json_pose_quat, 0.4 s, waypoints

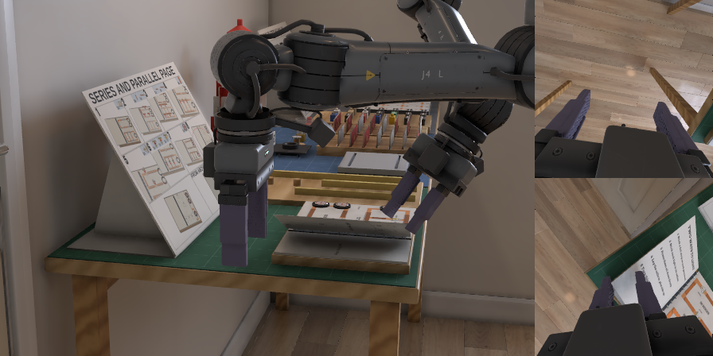R 259 102 91, 53 26 -81, 81 -45 38, 34. L 429 420 146, 0 0 -100, 0 -100 0, 94. Base. Camera 214 1330 466, 20 -95 -25, -98 -20 0
{"right": {"position": [0.259, 0.102, 0.091], "rotation": [0.037, 0.794, 0.523, 0.309], "gripper": 0.034}, "left": {"position": [0.429, 0.420, 0.146], "rotation": [0.000, 1.000, 0.000, 0.000], "gripper": 0.094}, "base": [0.000, 0.000, 0.000]}

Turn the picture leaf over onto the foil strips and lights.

{"right": {"position": [0.252, 0.054, 0.130], "rotation": [-0.056, 0.907, 0.256, 0.330]}, "left": {"position": [0.429, 0.419, 0.146]}}
